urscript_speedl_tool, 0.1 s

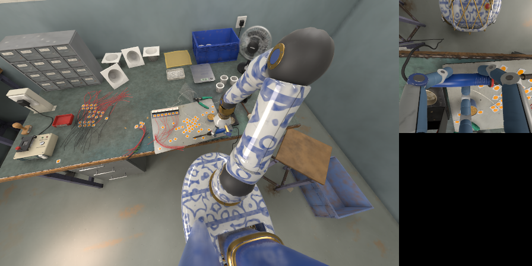R 114 675 393, -4 100 -1, -96 -4 28, 43, tips 0 -36 146, 33 15 147, -13 8 147. Base. Camera 1481, 0 87 49, 100 0 0

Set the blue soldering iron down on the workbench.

speedl(in_tool([0.000, 0.000, 0.000, 0.00, 0.00, 0.00]), a=5)
rq_move(205)
set_thumb([0.000, 0.000, 0.000])
set_index([0.000, 0.000, 0.000])
set_middle([0.000, 0.000, 0.000])
set_base([0.000, 0.000, 0.00])
